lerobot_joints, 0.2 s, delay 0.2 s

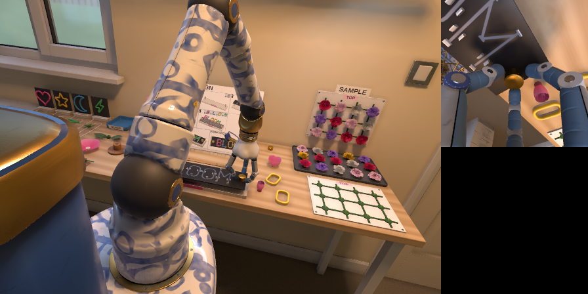R joints 9 35 -12 111 12 35 38, 474 -134 58, 0 0 -100, 41 -91 0, 33, tips 0 -24 147, 22 12 146, -21 13 147. Torso joints 517. Base. Camera -232 -161 550, 87 14 -48, 20 -98 8
{"j1.pos": 8.6, "j2.pos": 34.9, "j3.pos": -11.6, "j4.pos": 110.9, "j5.pos": 11.5, "j6.pos": 35.2, "j7.pos": 38.1, "grip.pos": 23, "thumb_x.pos": 0.0, "thumb_y.pos": -24.0, "thumb_z.pos": 146.7, "index_x.pos": 21.6, "index_y.pos": 12.5, "index_z.pos": 146.2, "middle_x.pos": -20.8, "middle_y.pos": 12.6, "middle_z.pos": 146.8, "t1.pos": 516.9, "forward.pos": 0.0, "left.pos": 0.0, "turn_left.pos": 0.0}

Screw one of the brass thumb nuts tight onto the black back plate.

{"j1.pos": 19.4, "j2.pos": 34.3, "j3.pos": 1.5, "j4.pos": 110.8, "j5.pos": -1.4, "j6.pos": 34.7, "j7.pos": -4.0, "grip.pos": 23, "thumb_x.pos": 0.0, "thumb_y.pos": -24.4, "thumb_z.pos": 146.6, "index_x.pos": 21.6, "index_y.pos": 12.7, "index_z.pos": 146.2, "middle_x.pos": -20.2, "middle_y.pos": 12.3, "middle_z.pos": 146.7, "t1.pos": 516.9, "forward.pos": 0.0, "left.pos": -0.1, "turn_left.pos": 0.0}
